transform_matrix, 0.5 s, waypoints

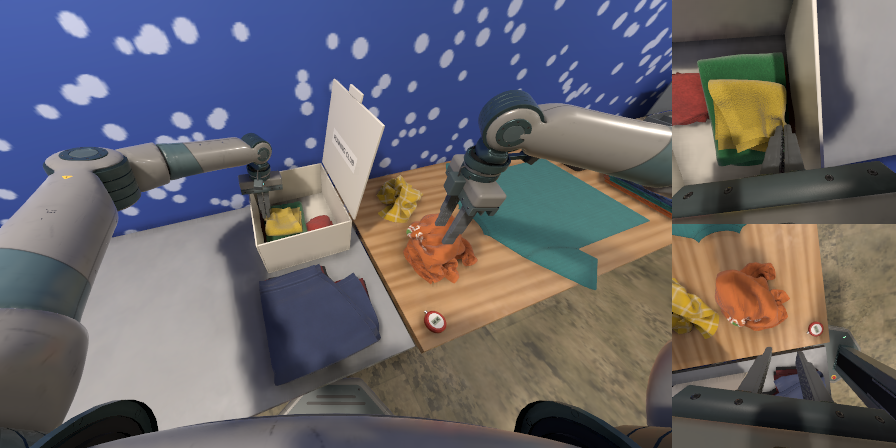R 474 -259 278, 0 0 -100, -100 0 0, 44. L 706 260 92, -4 11 -99, -36 92 12, 3. Base. Head 0 49. Camera 134 0 691, 66 0 -75, 0 -100 0
right matrix: 0.004 -1.000 0.000 0.474 -1.000 -0.004 0.003 -0.259 -0.003 0.000 -1.000 0.278; gripper: 0.044
left matrix: -0.932 -0.361 -0.042 0.706 -0.363 0.925 0.113 0.260 -0.002 0.121 -0.993 0.092; gripper: 0.003
base: 0.000 0.000 0.000
head: 0.002 0.850

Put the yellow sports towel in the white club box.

right matrix: 0.004 -1.000 -0.001 0.474 -1.000 -0.004 0.002 -0.260 -0.002 0.001 -1.000 0.278
left matrix: -0.967 -0.250 -0.039 0.721 -0.253 0.960 0.119 0.250 0.008 0.125 -0.992 0.092; gripper: 0.001
head: 0.002 0.849
